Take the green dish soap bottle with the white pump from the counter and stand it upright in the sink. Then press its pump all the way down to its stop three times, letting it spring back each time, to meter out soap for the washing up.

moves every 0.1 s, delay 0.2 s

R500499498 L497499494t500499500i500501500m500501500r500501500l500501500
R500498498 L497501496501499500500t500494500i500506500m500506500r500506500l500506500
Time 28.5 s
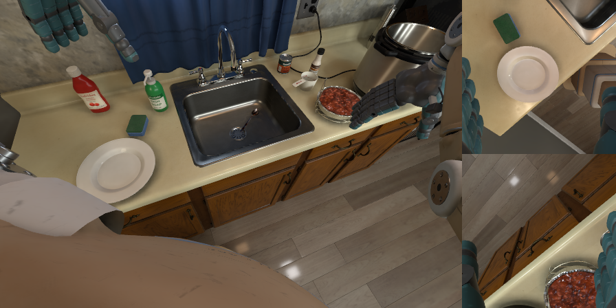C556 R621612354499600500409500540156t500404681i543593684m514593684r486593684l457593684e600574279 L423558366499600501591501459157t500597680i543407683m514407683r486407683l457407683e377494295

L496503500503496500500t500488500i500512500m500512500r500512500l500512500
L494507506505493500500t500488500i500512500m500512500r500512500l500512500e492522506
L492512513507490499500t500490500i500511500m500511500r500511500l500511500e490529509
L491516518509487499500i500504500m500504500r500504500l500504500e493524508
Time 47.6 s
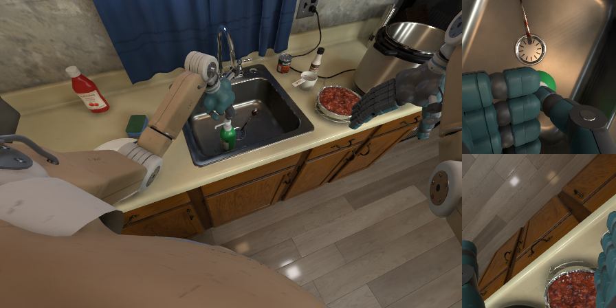C556 R620612354499600500409500540156t500404681i543593684m514593684r486593684l457593684e599574279 L496646396524594524570500429000t500503682i543490645m514490645r486490645l457490645e440607311

L504517495
L503517495
L501515497
hold
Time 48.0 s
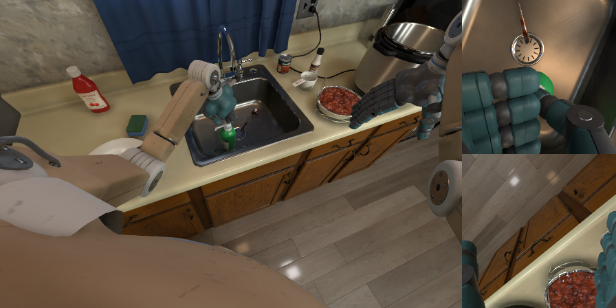C556 R620612355499600500409500540156t500404681i543593684m514593684r486593684l457593684e599574280 L497652396525594525570500429000t500496678i543490645m514490645r486490645l457490645e442609310

L498513499t500507504
L498512499t500508505
L495504501t500509505
L493493503t500511506
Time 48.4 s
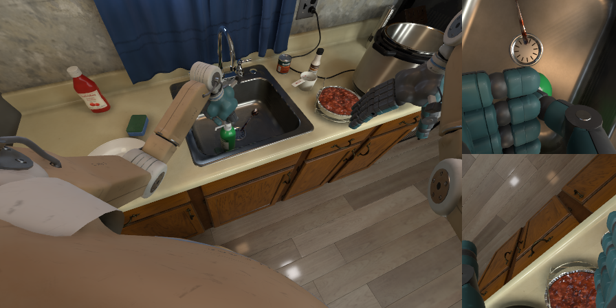C556 R621612355499600500409499540156t500404681i543593684m514593684r486593684l457593684e599574281 L498652396524594525570501429000t500493676i543490645m514490645r486490645l457490645e443610310

L493485504t500511506
L494482502t500511506
L497485500
L499488498t500503502
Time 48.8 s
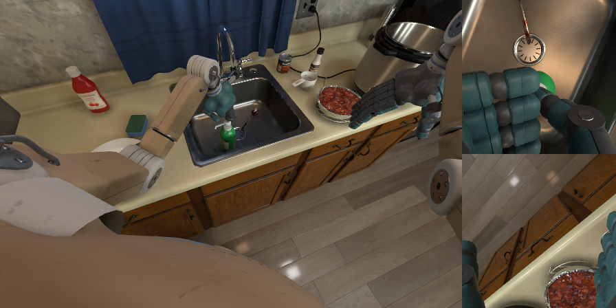C556 R620612355499600500409500540156t500404681i543593684m514593684r486593684l457593684e599574279 L496648396524594524570500429000t500501681i543490645m514490645r486490645l457490645e441608310

L500494497t500497498
L500499498t500495497
L500506499t500495497
L500511499
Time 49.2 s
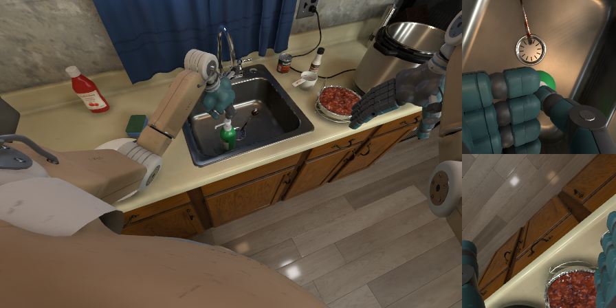C556 R620612354499600500409500540156t500404681i543593684m514593684r486593684l457593684e599574279 L496645396524594524570500429000t500505683i543490645m514490645r486490645l457490645e440607312

L502514497
L504516495
L504517494t500499500
L503517495
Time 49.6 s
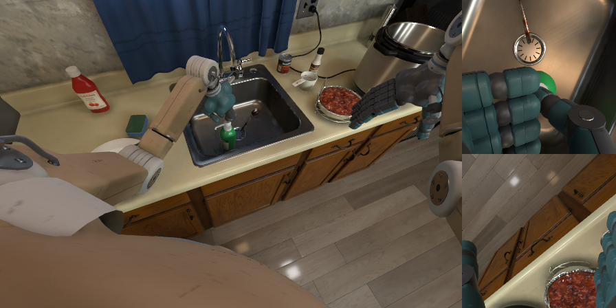C556 R620612354499600500409500540156t500404681i543593684m514593684r486593684l457593684e599574279 L496649396525594524570500429000t500499680i543490645m514490645r486490645l457490645e441608310

L502515496t500504502
hold
hold
Lt500509505
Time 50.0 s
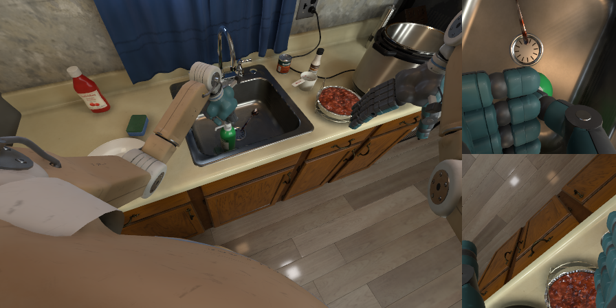C556 R620612355499600500409499540156t500404681i543593684m514593684r486593684l457593684e599574281 L498652396524594526570501429000t500493676i543490645m514490645r486490645l457490645e443610310

Lt500510506
Lt500511507
Lt500512507
L497507499t500514508
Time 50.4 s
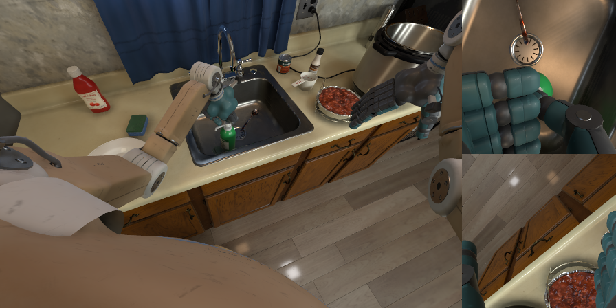C556 R621612355499600500409499540156t500404681i543593684m514593684r486593684l457593684e599574281 L498652396524594526570501429000t500493676i543490645m514490645r486490645l457490645e443610310

L497500499t500515508
L497490500t500516508
L497479499t500516508
L496469496t500515507
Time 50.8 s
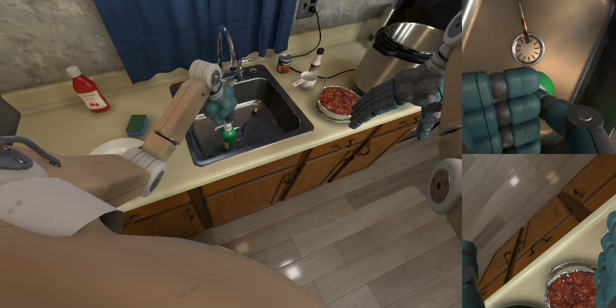C556 R620612355499600500409499540156t500404681i543593684m514593684r486593684l457593684e599574280 L497650396524594525570501429000t500496679i543490645m514490645r486490645l457490645e443609309

L496460492
L495461480502500498500t500496498
L494470466503500497500t500491496
L494479459503500496500t500490495
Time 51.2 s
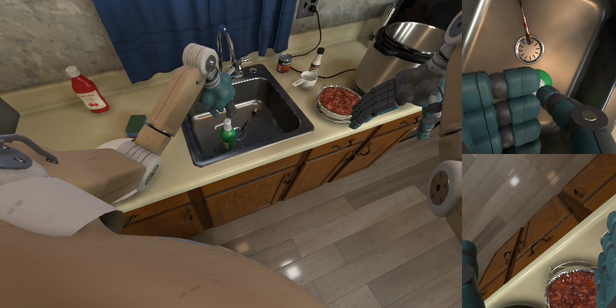C556 R620612354499600500409500540156t500404681i543593684m514593684r486593684l457593684e599574279 L496637393525594525570500429000t500510685i543490645m514490645r486490645l457490645e439607312

L495483459504501496500
L496487463503501496500
L497490469502500496500
L498493477501500497500
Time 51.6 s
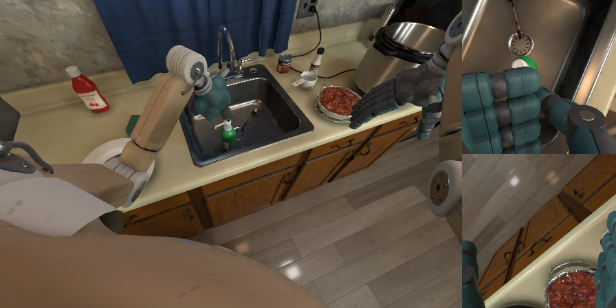C556 R620612354499600500409500540156t500404681i543593684m514593684r486593684l457593684e599574279 L493628378530590531570501429000t500502681i543490645m514490645r486490645l457490645e432611303

L499494483501500498500
L499496489
L500497495500501500500
hold
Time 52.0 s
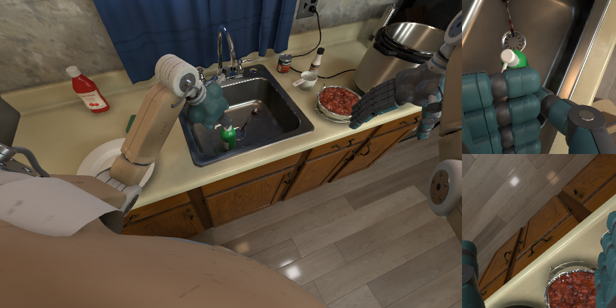C556 R620612355499600500409500540156t500404681i543593684m514593684r486593684l457593684e599574279 L493626369534588534571500429000t500501681i543490645m514490645r486490645l457490645e428615295

hold
hold
hold
Lt500502502i500499503m500499503r500499503l500499503
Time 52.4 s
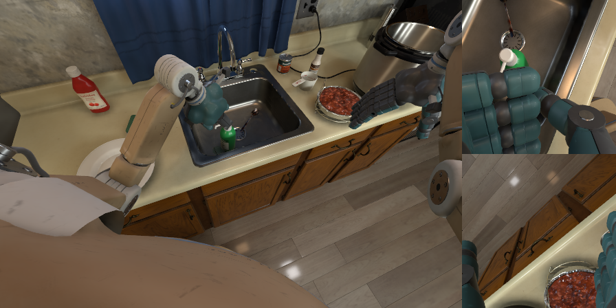C556 R620612354499600500409500540156t500404681i543593684m514593684r486593684l457593684e599574279 L493626369534588533570500429000t500501681i543490645m514490645r486490645l457490645e427615295

Lt500521508i500487520m500487520r500487520l500487520
Lt500548510i500458537m500458537r500458537l500458537
Lt500572505i500430535m500430535r500430535l500430535
Lt500571498i500436519m500436519r500436519l500436519
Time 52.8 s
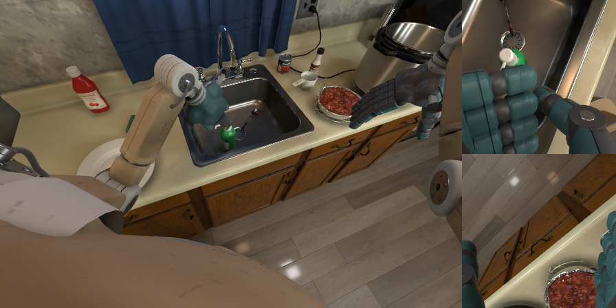C556 R620612354499600500409500540156t500404681i543593684m514593684r486593684l457593684e599574279 L493626369534588533570500429000t500509685i543484657m514484657r486484657l457484657e427615295

Lt500555493i500459504m500459504r500459504l500459504
Lt500540489
Li500489498m500489498r500489498l500489498
hold
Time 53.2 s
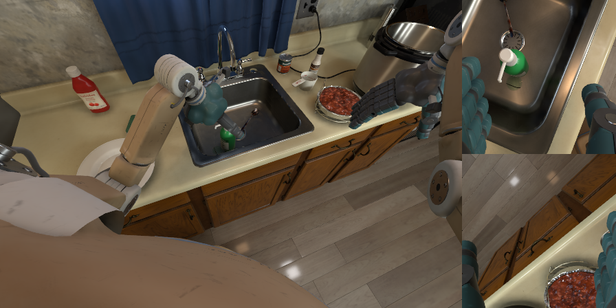C556 R620612354499600500409500540156t500404681i543593684m514593684r486593684l457593684e599574279 L493626369534588533570500429137t500578688i543415685m514415685r486415685l457415685e427615295

hold
hold
hold
hold
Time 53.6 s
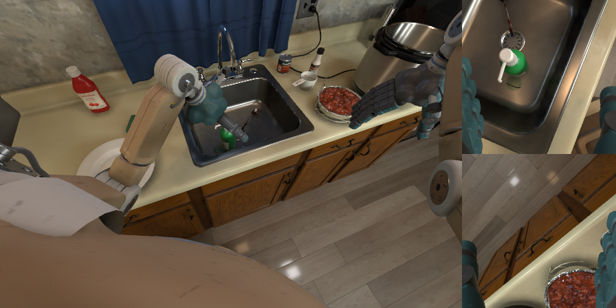C556 R620612354499600500409500540156t500404681i543593684m514593684r486593684l457593684e599574279 L493626369534588533570500429157t500595681i543407684m514407684r486407684l457407684e427615295

hold
hold
hold
hold
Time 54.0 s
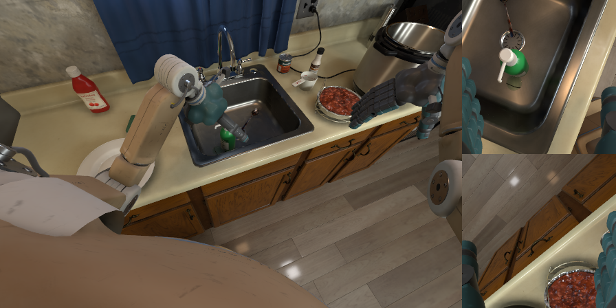C556 R620612354499600500409500540156t500404681i543593684m514593684r486593684l457593684e599574279 L493626369534588533570500429157t500596680i543407684m514407684r486407684l457407684e427615295

hold
hold
hold
hold
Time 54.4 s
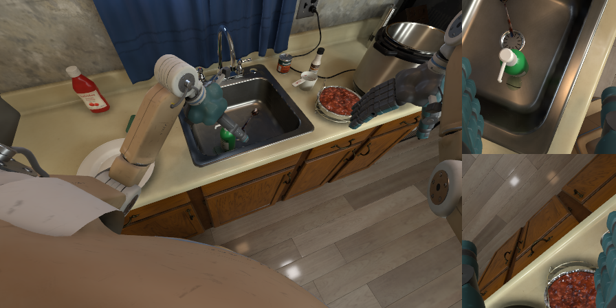C556 R620612354499600500409500540156t500404681i543593684m514593684r486593684l457593684e599574279 L493626369534588533570500429157t500596680i543407684m514407684r486407684l457407684e427615295

hold
hold
hold
hold
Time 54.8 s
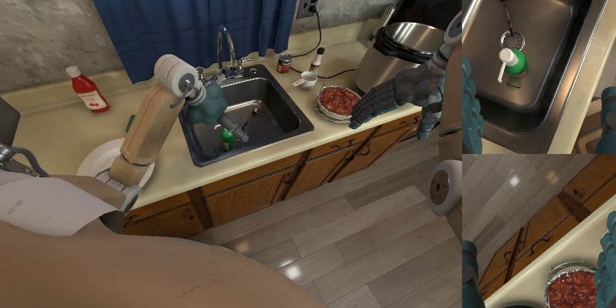C556 R620612354499600500409500540156t500404681i543593684m514593684r486593684l457593684e599574279 L493626369534588533570500429157t500596680i543407684m514407684r486407684l457407684e427615295

done
